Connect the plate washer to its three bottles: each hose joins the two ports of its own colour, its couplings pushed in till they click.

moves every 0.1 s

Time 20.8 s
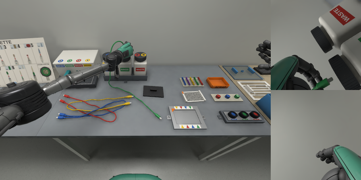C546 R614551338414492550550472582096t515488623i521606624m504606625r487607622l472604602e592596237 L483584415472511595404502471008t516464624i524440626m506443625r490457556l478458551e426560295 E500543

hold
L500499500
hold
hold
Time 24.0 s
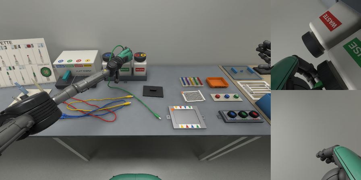C546 R613551339414492550550472582096t515488623i521606624m504606625r487607622l472604602e592596238 L483590416473508596404502472006t514462623i524439626m505442626r490457556l478458551e430569293 E500543

L494515500t508455470i494529486m499525485r500501501l500500501
L496509501t504477490i497514494m500511494r500501502l500501503
L498504501t501503500i499499499m501496499r500504506l500501505
L500501500t500510501i500496499m501492500r500502507l501502507
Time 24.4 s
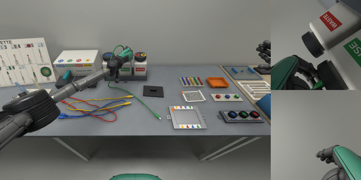C546 R613551338414492550550472582096t515488623i521606624m504606625r487607622l472604602e592596237 L483590416472509596404501472009t515463623i523437626m505441625r490459559l478459554e429567293 E500543

L500499500t501511501i500496499m501492500
L500498500m501494500r500499503l501501503
Lt500503500m500499500r500500502
Lt500499500i500501500m500501500
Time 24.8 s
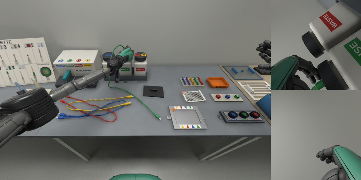C546 R614551338414492550550472582096t515488623i521606624m504606625r487607622l472604602e592596237 L483590415472510595404500471024t515473624i523434625m506433625r490460565l479461559e429565293 E500543

Lt500499500m500502500
hold
hold
hold
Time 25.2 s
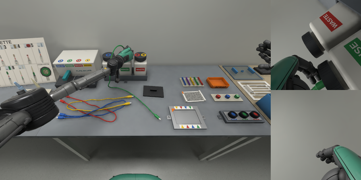C546 R614551338414492550550472582096t515488623i521606624m504606625r487607622l472604602e592596237 L484590415472510595404500471022t515472624i523435625m506435625r490460566l479461559e429565293 E500543

hold
hold
hold
L503498489e489497499
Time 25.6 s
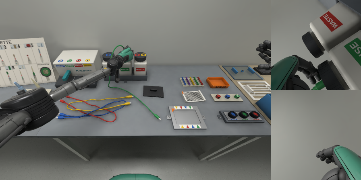C546 R614551338414492550550472582096t515488623i521606624m504606625r487607622l472604602e592596237 L484590415471510595404500471022t515472624i523435625m506435625r490460566l479461559e429565293 E500543

L508496477499500499500e480494497
L512493465496499497500e474490496
L516491458491497494500e475486497
L519492454485496491500e479484499
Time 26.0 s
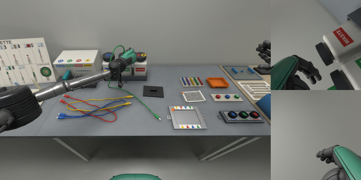C546 R614551338414492550550472582096t515488623i521606624m504606625r487607622l472604602e592596237 L489587400470520593405504469022t515472624i523435625m506435625r490460566l479461559e420562292 E500543

L521492454481495490500e486484501
L521496456480495489500e493487502
L522501458479495489500
L523507460479495488500
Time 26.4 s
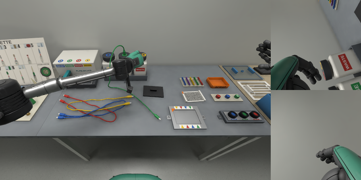C546 R614551338414492550550472582096t515488623i521606624m504606625r487607622l472604602e592596237 L498588381470550581408508461022t515472624i523435625m506435625r490460566l479461559e416556292 E500543

L524511462479495488500
L524515464479494488500
L523516465480494488500
L523517465480495489500
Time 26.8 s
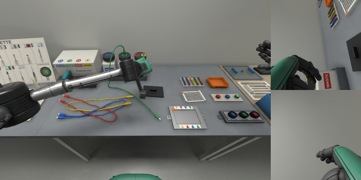C546 R614551338414492550550472582096t515488623i521606624m504606625r487607622l472604602e592596237 L508595365475576560413510451022t515472624i523435625m506435625r490460566l479461559e419559293 E500543

L523518465480495489500
L523518465480495488500e510509500
L522518466480495488500
L522518466480495489500
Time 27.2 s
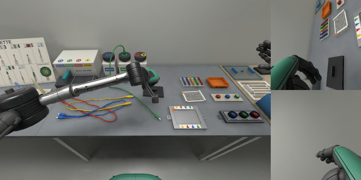C546 R614551338414492550550472582096t515488623i521606624m504606625r487607622l472604602e592596237 L518603349486593534419508442022t515472624i523435625m506435625r490460566l479461559e423564292 E500543

L522519466480495489500
L521523467480495488500
L520529469480495488500
L516536474482495490500
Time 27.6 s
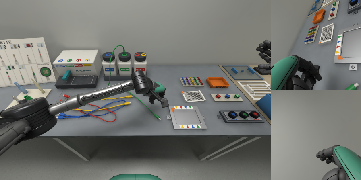C546 R614551338414492550550472582096t515488623i521606624m504606625r487607622l472604602e592596237 L527614334500600505424503435022t515472624i523435625m506435625r490460566l479461559e427571289 E500543

L511540481485496492500
L506535489490498494500
L503524495494499496500
L501512498
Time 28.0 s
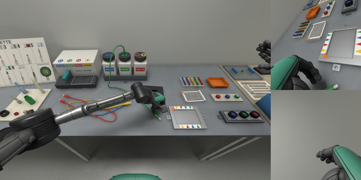C546 R614551338414492550550472582096t515488623i521606624m504606625r487607622l472604602e592596237 L530627329507599491427499432022t515472624i523435625m506435625r490460566l479461559e429578285 E500543

hold
hold
hold
L498509500500500499500
L496519499499500499500
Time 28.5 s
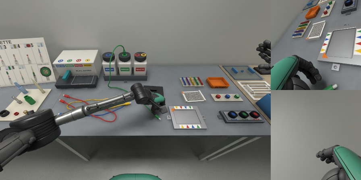C546 R614551338414492550550472582096t515488623i521606624m504606625r487607622l472604602e592596237 L529629329508599492426500432022t515472624i523435625m506435625r490460566l479461559e429579284 E500543

L496523499e499504496
L498519500
L500516500
L501514499
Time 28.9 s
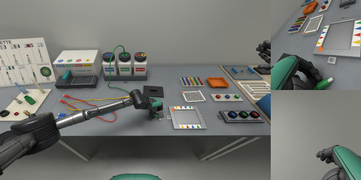C546 R614551338414492550550472582096t515488623i521606624m504606625r487607622l472604602e592596237 L529637329508599491426500432022t515472624i523435625m506435625r490460566l479461559e429581283 E500543

L500508500
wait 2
Lm500498501
Lt500498500i500502500m500501501
Lt500496500i500504500m500503501
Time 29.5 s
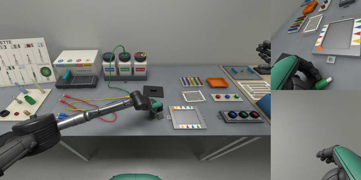C546 R614551338414492550550472582096t515488623i521606624m504606625r487607622l472604602e592596237 L529638329508599491426500432021t515472624i523435625m506436624r490460566l479461559e429582283 E500543

Li500504500
Lt500495500i500505500m500504501
Lt500496500i500505500m500504501
Lt500496500i500505500m500504501
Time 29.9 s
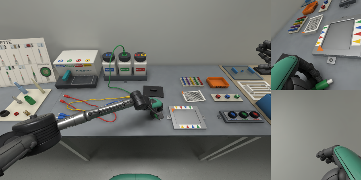C546 R614551338414492550550472582096t515488623i521606624m504606625r487607622l472604602e592596237 L529638330509599492426501432013t515467625i524440626m507439625r490460566l479461559e429582283 E500543

Lt500501500i500499500m500504501
Li500499499m500505500
Lm500505500
Lt500492498i499505499m500501499
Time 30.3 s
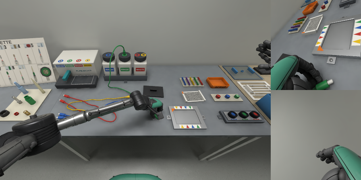C546 R614551338414492550550472582096t515488623i521606624m504606625r487607622l472604602e592596237 L529638330509599492426501432012t515469625i524440625m507443625r490460566l479461559e429582283 E500543

Lt501482495i499509498m499504498r500500498l500500498
Lt502475491i498512496m499508496r500500497
Lt503475491i498512496m499509496r500500497l501500497
Lm499510496r500500497
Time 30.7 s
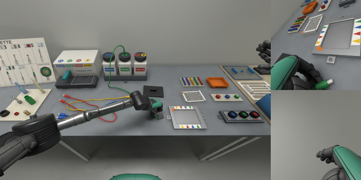C546 R614551338414492550550472582096t515488623i521606624m504606625r487607622l472604602e592596237 L529638329509599491426501432008t515465624i524442625m506443624r490460563l479461557e429582283 E500543

Lr500500497l501499498
Lt503476490i497513495r500500497l500500498
hold
Lr500499497l500500498
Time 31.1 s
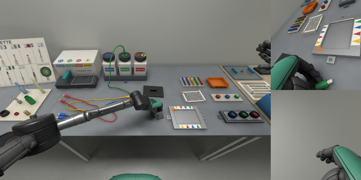C546 R614551338414492550550472582096t515488623i521606624m504606625r487607622l472604602e592596237 L529638329509599491426500432008t515465624i523442626m506443624r490460560l479461554e429582283 E500543

L498502500
L498492499501501501500
L498478500504501503500r500499498l500499498
L495460503509502505500
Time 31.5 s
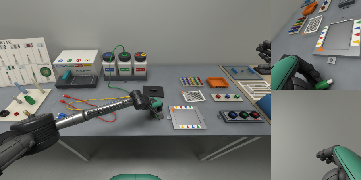C546 R614551338414492550550472582096t515488623i521606624m504606625r487607622l472604602e592596237 L528636329508599492426500433008t515465624i523442626m506443625r490459558l479460553e428580283 E500543

L490450505513503508500
L483449509517505510500i498514495m500511495r499498499l500499499e486477513
L478453512519505511500e484475512
L474457515520505512500
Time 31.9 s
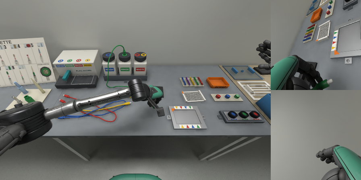C546 R614551338414492550550472582096t515488623i521606624m504606625r487607622l472604602e592596237 L521614334494598517421506438008t515465624i523442626m506443625r490457556l478458551e423572288 E500543

L474458515520505512500
L474460515520505512500
L474460514520505512500
L475463513519505512500
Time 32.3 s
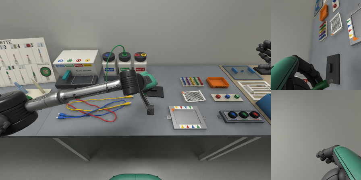C546 R614551338414492550550472582096t515488623i521606624m504606625r487607622l472604602e592596237 L510597341481587546416510447008t515465624i523442626m506443625r490457556l478458551e415563289 E500543

L478466512517505511500t502479492i498512496m499509496
L483475510513503508500t502481493i498511496m499508496
L489483507509502505500t502482494
L495491503505501503500
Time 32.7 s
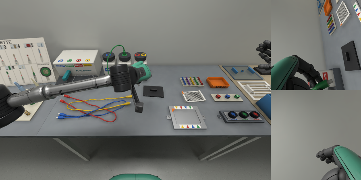C546 R614551338414492550550472582096t515488623i521606624m504606625r487607622l472604602e592596237 L502585346474573563412509453008t515465624i523442626m506443625r490457556l478458551e410558289 E500543

Lm500508497
L500500500
hold
hold
